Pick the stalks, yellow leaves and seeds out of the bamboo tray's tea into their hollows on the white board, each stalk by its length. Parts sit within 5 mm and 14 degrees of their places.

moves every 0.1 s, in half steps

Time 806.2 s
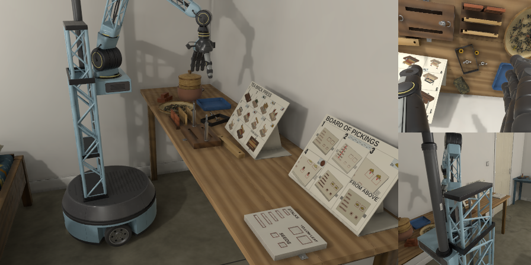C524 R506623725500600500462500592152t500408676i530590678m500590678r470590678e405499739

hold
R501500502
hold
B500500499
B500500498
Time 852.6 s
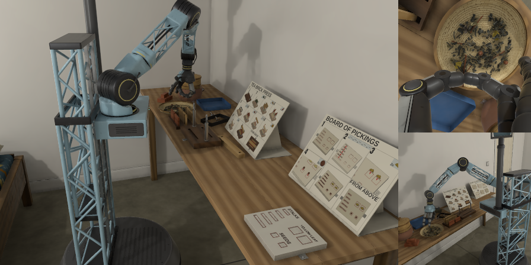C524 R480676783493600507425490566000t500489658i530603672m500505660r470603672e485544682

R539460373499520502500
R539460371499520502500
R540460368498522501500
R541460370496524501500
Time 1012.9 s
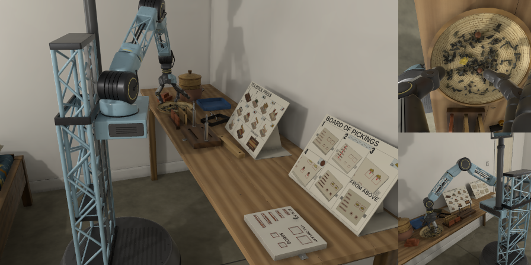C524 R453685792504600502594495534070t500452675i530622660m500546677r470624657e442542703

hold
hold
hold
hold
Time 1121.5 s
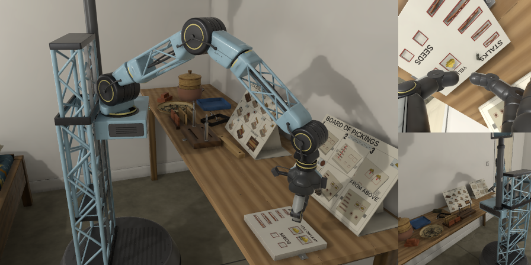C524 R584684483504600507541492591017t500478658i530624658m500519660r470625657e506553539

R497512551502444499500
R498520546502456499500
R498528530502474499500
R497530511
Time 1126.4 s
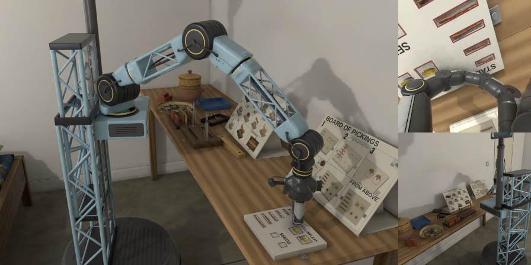C524 R584695491502600509516491598000t500489659i530623659m500508662r470624658e507556537

R500482500i500493505m500492496r500493506
R500480500i500497503r500494505
R500484500r500497502
Ri500501499
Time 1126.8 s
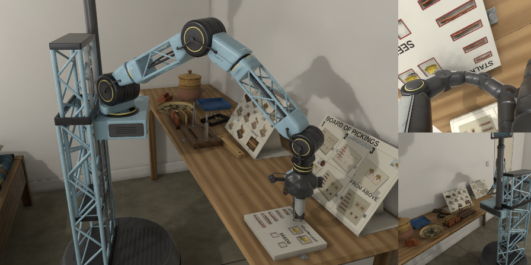C524 R584691491502600509516491598000t500490659i530614666m500507662r470615665e506554538

hold
Ri500498502r500497502
Ri500496502r500495503
Ri500497502r500495503
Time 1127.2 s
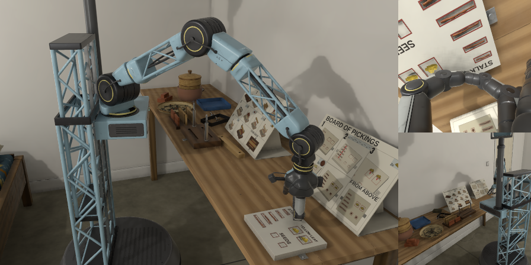C524 R584691491502600509516491598000t500490659i530612667m500507662r470612667e506554538

Ri500498501r500496503
Ri500496502r500496502
Ri500496502
Ri500496502r500498501
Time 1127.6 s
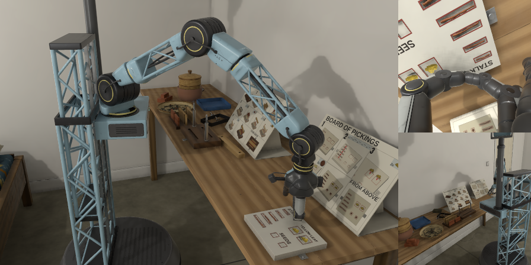C524 R584691491502600509516491598000t500490659i530607670m500507662r470606671e506554538

hold
hold
hold
hold
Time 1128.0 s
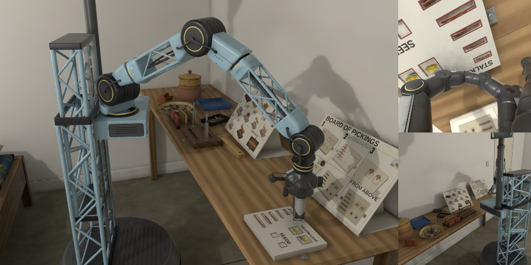C524 R584691491502600509516491598000t500490659i530606670m500507662r470606671e506554538

hold
hold
hold
hold
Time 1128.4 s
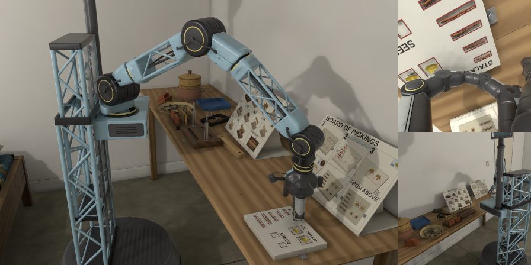C524 R584691491502600509516491598000t500490659i530606670m500507662r470606671e506554538

hold
hold
hold
hold
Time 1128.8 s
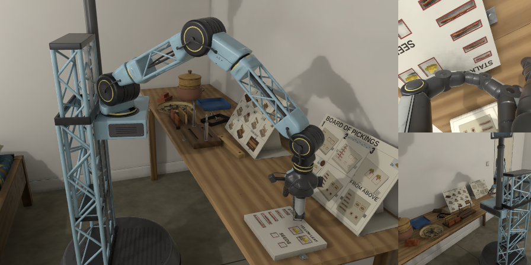C524 R584691491502600509516491598000t500490659i530606670m500507662r470606671e506554538

R498478507e499484513
R494458516
R484448540500502500500
R472454564501504502500
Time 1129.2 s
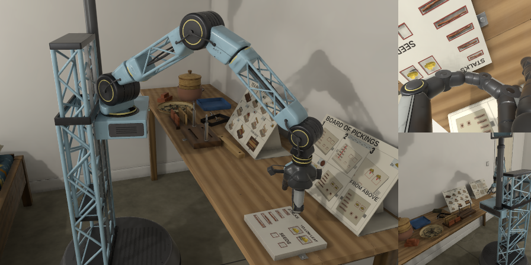C524 R582684495502600509516491598000t500489659i530606671m500507662r470606671e504548541

R463458591501506502500
R456458612500508500500
R450462620502510499500
R449466622502510501500
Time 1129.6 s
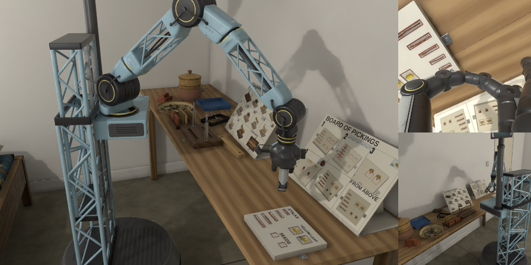C524 R574676516503600509522491597000t500489659i530606671m500507662r470606671e497531554

R449470622503510503500e466434574
R450468626502510501500
R450468626502510501500
R449468624502512501500
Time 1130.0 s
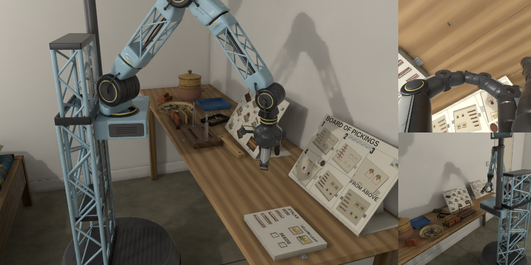C524 R563670542504599509529490595000t500489659i530606671m500507662r470606671e489517569

R451470624502512501500
R449470624502514501500
R449468624502514501500
R449468624502514501500
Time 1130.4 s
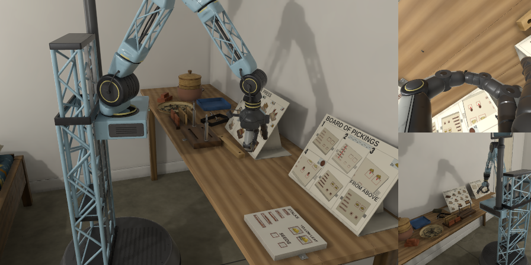C524 R553664567505599510539489592000t500489659i530606671m500507662r470606671e478507583

R449468624502514501500
R449470624502514501500
R449470624502514501500
R449470624502514501500
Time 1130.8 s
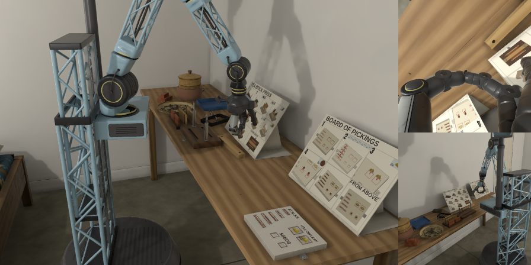C524 R543657593507599510548488587000t500489659i530606671m500507662r470606671e466499595

R449470624502516499500
R449470622502516499500
R449470624502516501500
R449470624502516501500
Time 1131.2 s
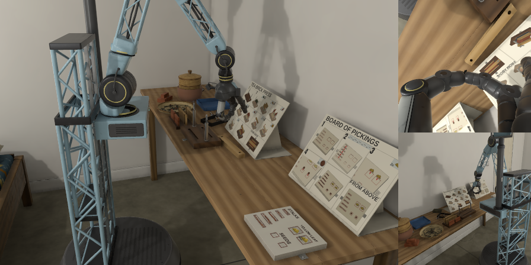C524 R533651619509599510558487581000t500489659i530606671m500507662r470606671e453494605

R449474624502516499500
R449478624502516499500
R447482625502516499500
R450484626504516499500
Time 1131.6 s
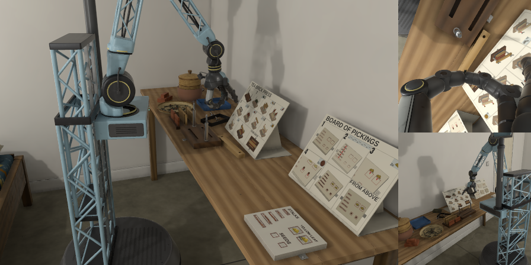C524 R522646645510599509567486573000t500489659i530606671m500507662r470606671e443492611

R448486627504516499500
R448490627504516499500
R448494627502516501500
R448498627502516501500
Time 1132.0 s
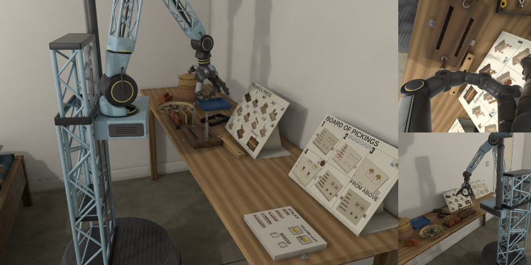C524 R512644671512599509575485565000t500489659i530606671m500507662r470606671e440492617

R448502627502516499500
R448506627504516499500
R448510627504514499500
R448514627502514499500
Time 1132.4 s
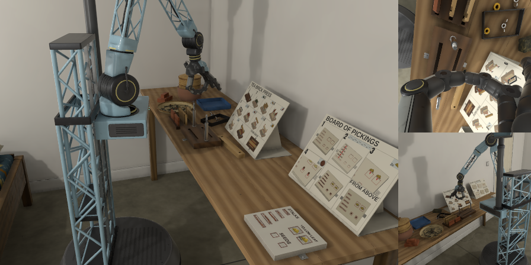C524 R501645697514599509582484555000t500489659i530606671m500507662r470606671e443494627

R448520627502514499500e510522582
R449526624501514498500
R447534625503514497500
R447540625504514499500
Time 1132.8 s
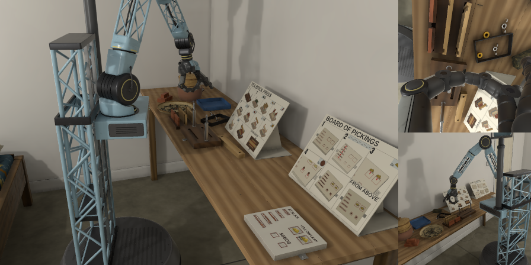C524 R491650723516598507587483547000t500489659i530606671m500507662r470606671e445500646

R452546619502514499500
R453548617502512499500
R452554617501510498500
R453556615503510497500
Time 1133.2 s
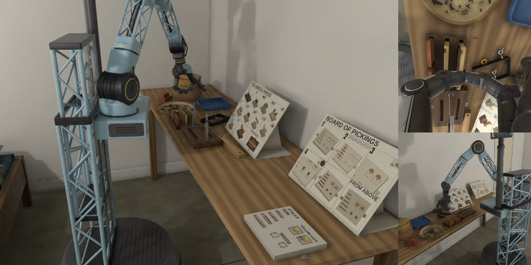C524 R481660748517598506591482538000t500489659i530606671m500507662r470606671e444510667

R452560613504510499500
R456562610502510499500
R461566600502508499500
R464570589501508498500
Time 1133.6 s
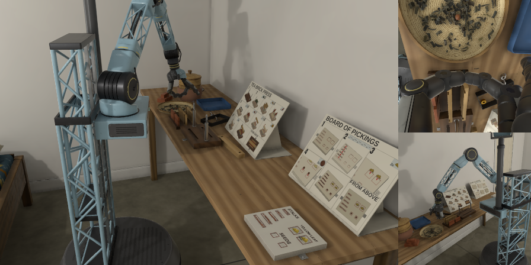C524 R472673771518598505593482532000t500489659i530606671m500507662r470606671e441525687

R472570570504506499500
R480570553504504499500
R490564530
R496556516502502499500
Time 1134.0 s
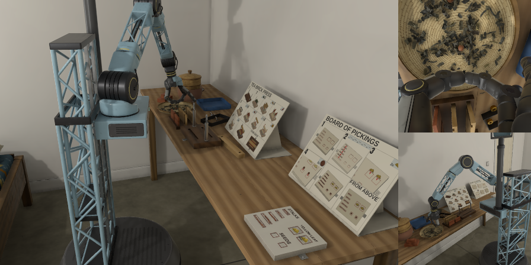C524 R467688783519598504594481528000t500489659i530606671m500507662r470606671e437538700

R499544504
R502532499
R501516498
hold
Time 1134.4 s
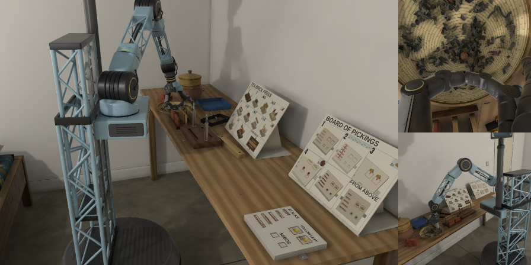C524 R467695783519598505594481528000t500489659i530606671m500507662r470606671e437542703

hold
hold
hold
hold
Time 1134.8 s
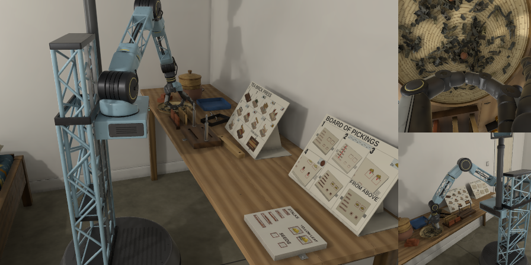C524 R467695783519598505594481528000t500489659i530606671m500507662r470606671e437542703

R502498499
hold
hold
hold
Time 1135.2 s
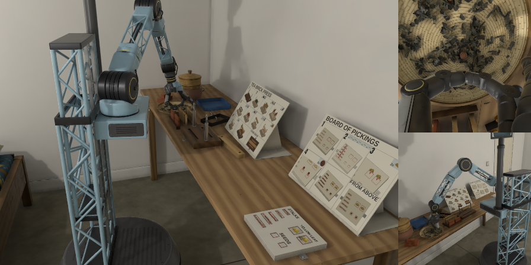C524 R467695783519598505594481528000t500489659i530606671m500507662r470606671e437542703

hold
hold
hold
hold
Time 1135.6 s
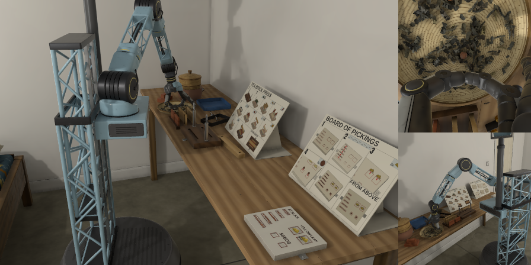C524 R467695783519598505594481528000t500489659i530606671m500507662r470606671e437542703

hold
hold
hold
hold
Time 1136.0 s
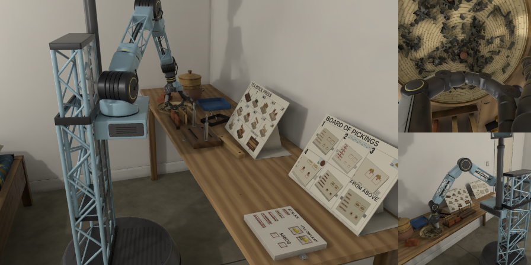C524 R467695783519598505594481528000t500489659i530606671m500507662r470606671e437542703

hold
Rt500504498m500493496
Rt500499498i500506496m500499497r500506496
Rt500492499i500515490m500507498r500514490
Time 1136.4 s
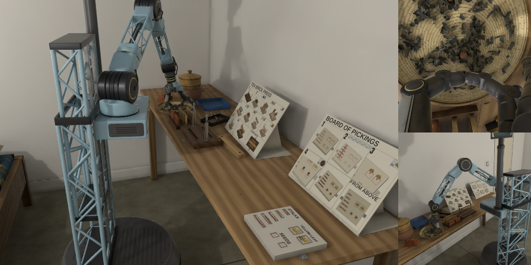C524 R467695783519598505594481528000t500489659i530607670m500507661r470607670e437542703

Rt500489499i500518487m500512499r500516489
Rr500513490
hold
hold
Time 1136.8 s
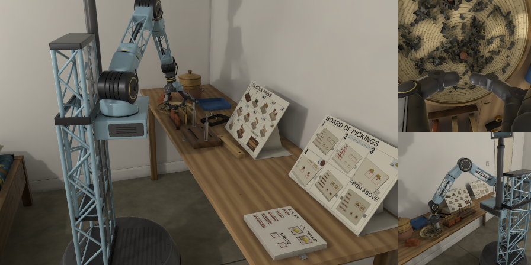C524 R467695783519598505594481528016t500479658i530624658m500519660r470623658e437542703

hold
hold
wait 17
R500500500
R495500514
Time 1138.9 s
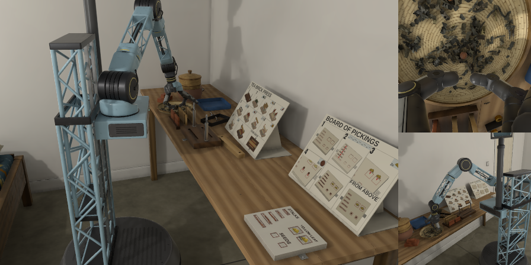C524 R467695783519598505594481528018t500478658i530624657m500519660r470624657e437542703

R492502529
R487502537
R489502534
R493508521
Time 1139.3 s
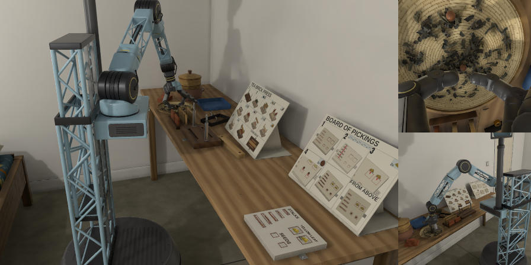C524 R465695790519598505594481528018t500478658i530624657m500519660r470624657e436546706

R496514507
R498514501
R499510498
R500508500
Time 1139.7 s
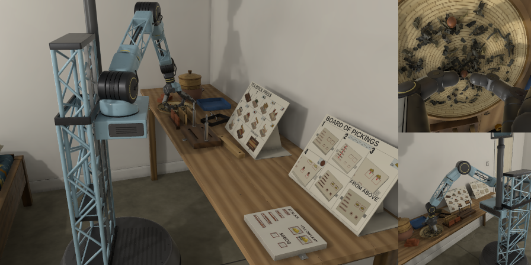C524 R465698791519598505594481528018t500478658i530624657m500519660r470624657e436548708

R500506500
hold
Rm500501500
Rt500499501
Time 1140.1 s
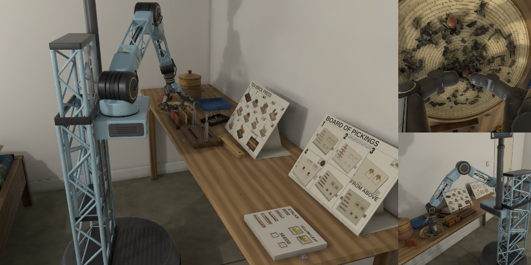C524 R464698791519598505594481528018t500478657i530624657m500519660r470624657e436548708

hold
hold
hold
hold
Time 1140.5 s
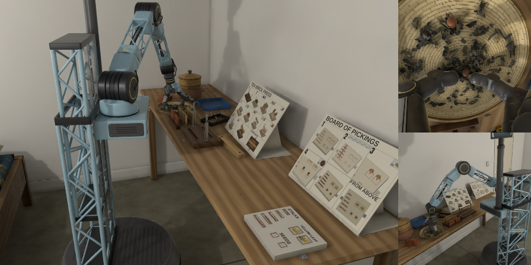C524 R465698791519598505594481528019t500478658i530624657m500520661r470624657e436548708

hold
hold
hold
hold
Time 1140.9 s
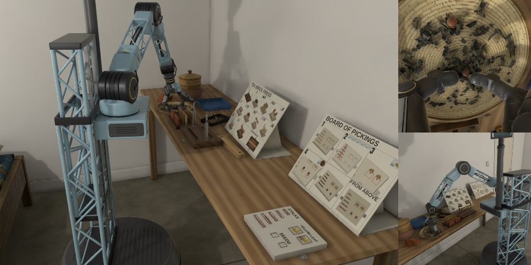C524 R465698791519598505594481528019t500478658i530624657m500520661r470624657e436548708

hold
hold
Rt500501500m500498499
Rt500505500m500494500
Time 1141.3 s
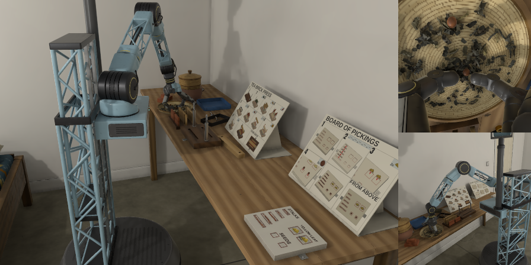C524 R465698791519598505594481528018t500478658i530624657m500520660r470624657e436548708

hold
Rt500504500m500495500
Rt500503500m500495500
Rt500503500m500495500
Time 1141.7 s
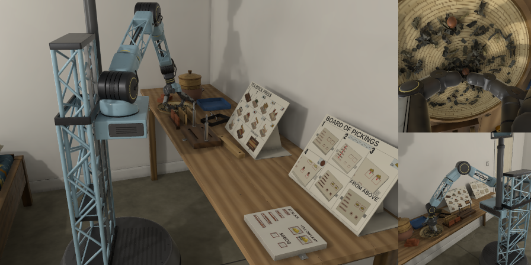C524 R464698791519598505594481528007t500483658i530624657m500513660r470624657e436549708

Rt500504500m500495500
Rt500504500m500495500
Rt500504500m500495500
Rt500504500m500495500
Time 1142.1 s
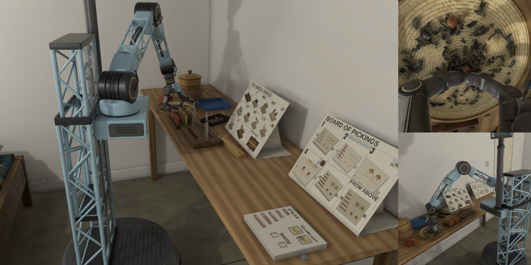C524 R465698791519598505594481528000t500487658i530624657m500508661r470624657e436549708

Rt500505500m500495500
Rt500505499m500496499
Rt500505499
Rt500506499
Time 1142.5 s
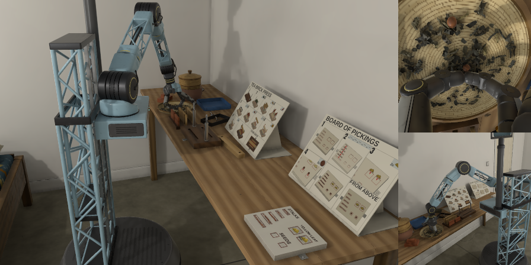C524 R465698791519598505594481528000t500489659i530624657m500507662r470624657e436548708

hold
R502494499t500502498m500495497
R502486499t500503497i500496504m500492496r500496504
R499480498i500493506r500493505
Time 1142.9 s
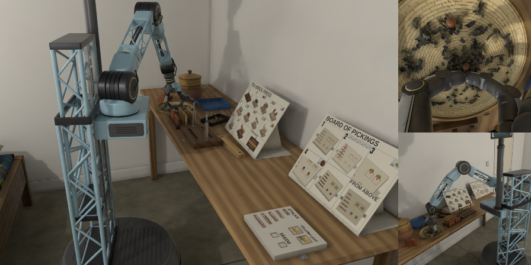C524 R465697791519598505594481528000t500490659i530624658m500508662r470624658e436548707

R499476498i500493506r500493506
R499468496m500493496r500494505
R501462489i500496503r500493505
R505466467r500497502
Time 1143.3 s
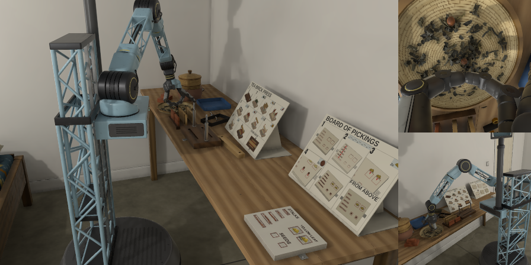C524 R465691790519598505594481528000t500489659i530617664m500508662r470615665e436543705

R508478448i500497502r500498501
R509490443i500497502r500498501e508464471
R508496452i500497502e509474479
R505500474i500497502e505488488
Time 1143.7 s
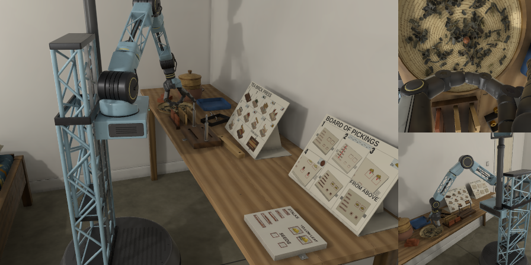C524 R466688780519598506594480528000t500489659i530613666m500508662r470611667e437536699

Re501496496
hold
R500500500
hold
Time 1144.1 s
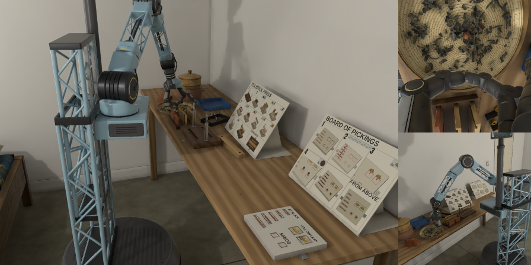C524 R466688779519598505594481528000t500489659i530611667m500508662r470611667e437536699

hold
hold
hold
hold
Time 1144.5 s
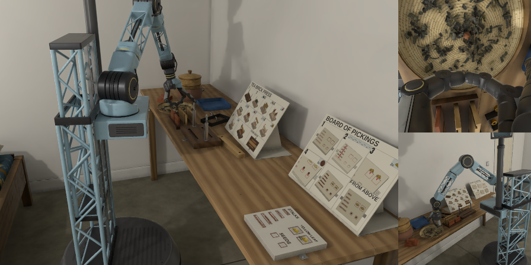C524 R466688779519598505594481528000t500489659i530611667m500508662r470611667e437536699

hold
hold
hold
Rt500502498i500501500m500498497r500501500
Rt500501498i500505496m500499497r500506496
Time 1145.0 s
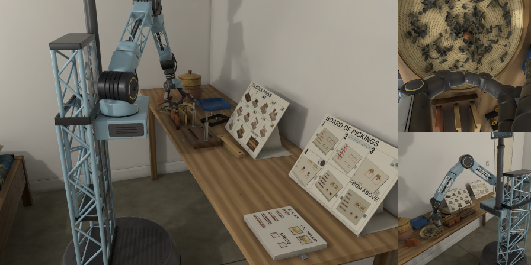C524 R466688779519598505594481528000t500489659i530613667m500508662r470612667e437536699

Rt500503498i500504497m500493497r500504497
Ri500504497m500492497r500501499
Ri500505496r500497502
hold
